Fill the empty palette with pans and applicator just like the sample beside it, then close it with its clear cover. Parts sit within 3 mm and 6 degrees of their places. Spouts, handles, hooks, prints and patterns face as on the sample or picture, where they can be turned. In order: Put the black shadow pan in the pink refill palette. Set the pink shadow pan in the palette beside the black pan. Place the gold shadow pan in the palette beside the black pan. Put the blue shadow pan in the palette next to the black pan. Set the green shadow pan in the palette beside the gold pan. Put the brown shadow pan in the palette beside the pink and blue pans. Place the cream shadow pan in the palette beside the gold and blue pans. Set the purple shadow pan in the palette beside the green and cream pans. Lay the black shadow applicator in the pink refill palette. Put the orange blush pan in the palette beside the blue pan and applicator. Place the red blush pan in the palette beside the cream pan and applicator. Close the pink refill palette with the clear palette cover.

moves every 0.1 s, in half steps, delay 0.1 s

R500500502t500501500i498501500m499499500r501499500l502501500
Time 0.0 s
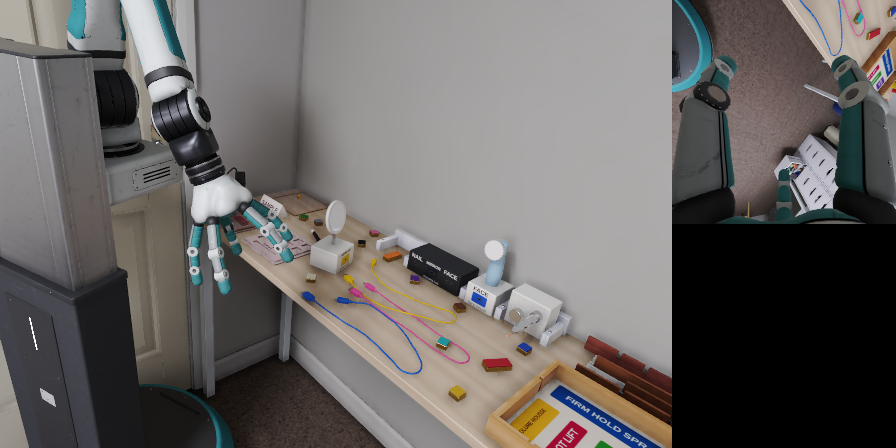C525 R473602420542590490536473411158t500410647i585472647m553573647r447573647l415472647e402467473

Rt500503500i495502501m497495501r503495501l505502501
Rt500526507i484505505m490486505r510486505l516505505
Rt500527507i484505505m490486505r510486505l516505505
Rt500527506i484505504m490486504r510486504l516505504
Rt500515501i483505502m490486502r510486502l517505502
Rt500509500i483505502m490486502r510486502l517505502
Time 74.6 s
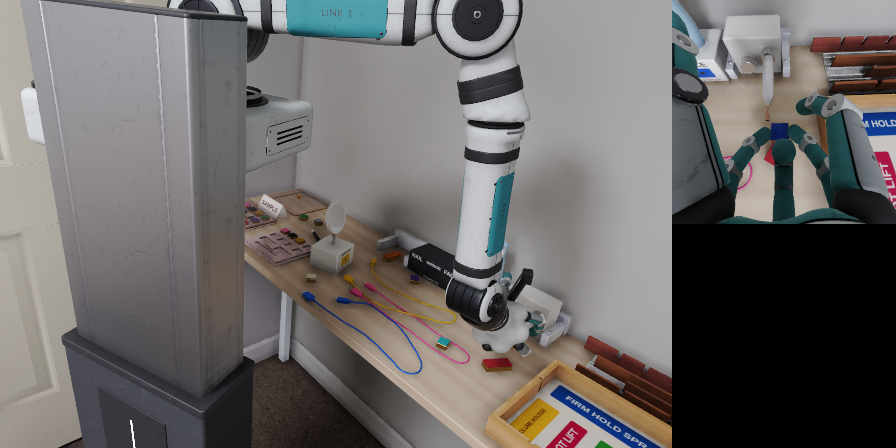C525 R603639431560565546494561421088t500376624i535488647m508509647r512483593l477492647e545499407

R472436573
R466448588498500502500
R463460592497500504500
R463472592
R464480588
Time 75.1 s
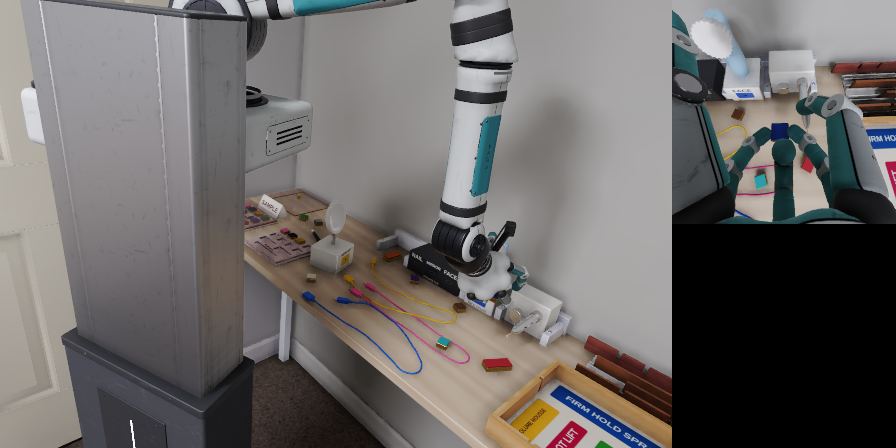C525 R596625451558568545493559420088t500376624i535488647m508509647r512483593l477492647e544482423

R460488583
R461492581500498502500
R459498579
R457502577502500500500
R455506577502500498500
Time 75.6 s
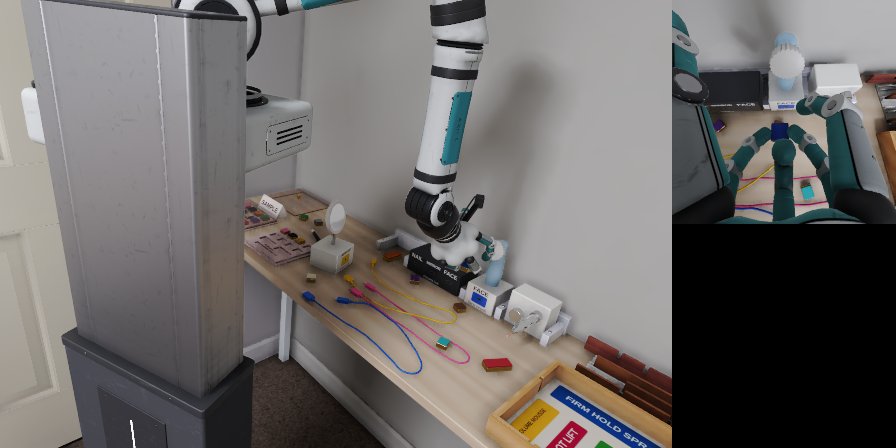C525 R586622473556569545493559419088t500376624i535488647m508509647r512483593l477492647e541478443

R454510572502498498500
R454510570502498498500
R454506568504500499500
R453502566504500499500
R451498564
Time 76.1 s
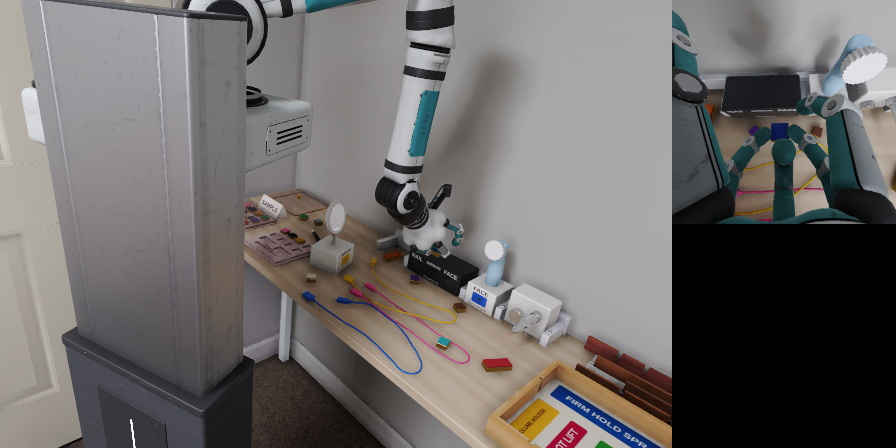C525 R574625493557568547494560421088t500376624i535488647m508509647r512483593l477492647e537481463

R451490562502498498500
R453480562
R455474560
R453468560
R451464560502500500500
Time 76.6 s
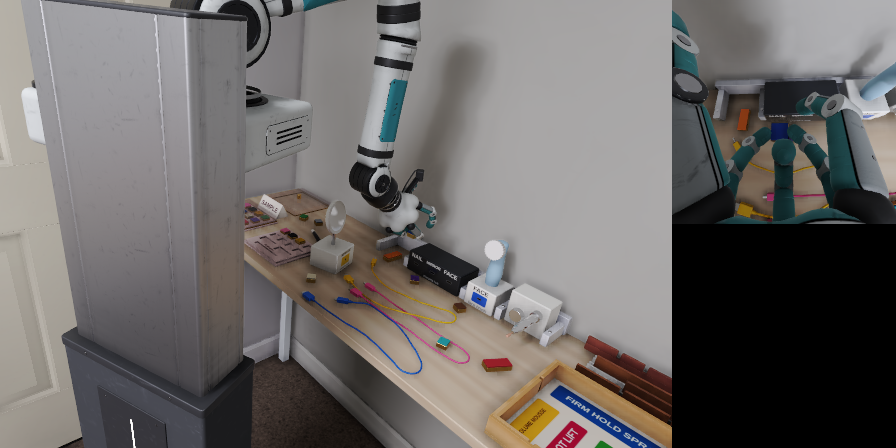C525 R562622511557566548495562421088t500376624i535488647m508509647r512483593l477492647e526478480

R451460560
R449460560
R447460559500498500500
R444462557
R442464555
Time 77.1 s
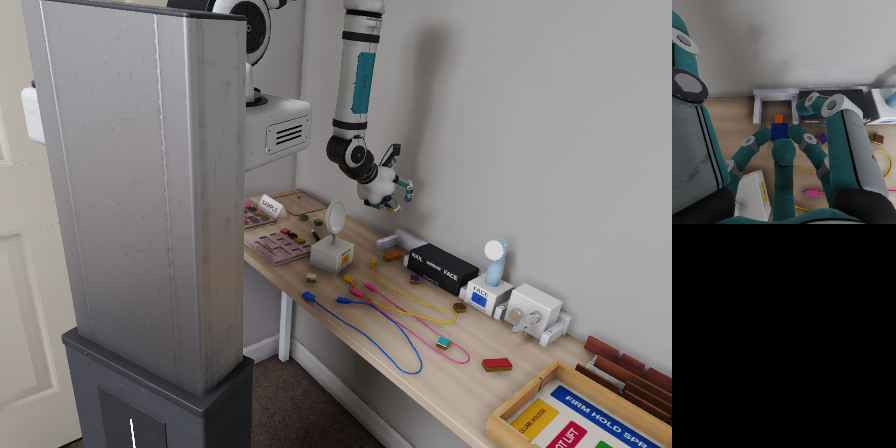C525 R549612527557566549495562422088t500376624i535488647m508509647r512483593l477492647e509469491

R438468552502500502500
R436474552
R435480550502498500500
R431486545
R430494541
